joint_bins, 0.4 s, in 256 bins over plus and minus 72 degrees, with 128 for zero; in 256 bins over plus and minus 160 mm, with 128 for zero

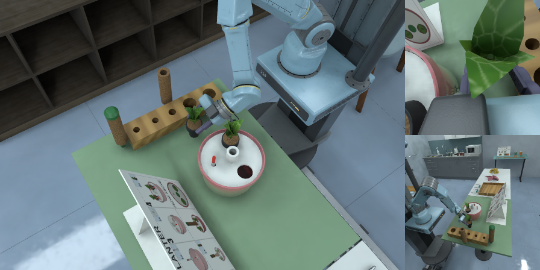R joints 15 45 36 136 53 -73 -8, 558 64 86, 82 -10 -57, -12 -99 0, 53. Torso joints 510. Camera 882 530 1011, -30 -41 -86, -83 56 2

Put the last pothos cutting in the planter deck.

132 102 135 126 141 156 107 183 128
